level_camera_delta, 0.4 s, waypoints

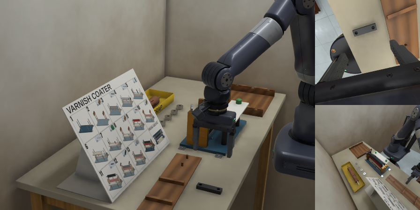R 170 581 1130, 0 100 0, -91 0 42, 92. Base. Camera 705, 1 37 93, 100 -2 0

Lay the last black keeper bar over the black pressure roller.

R496580481499500500500 B500500500
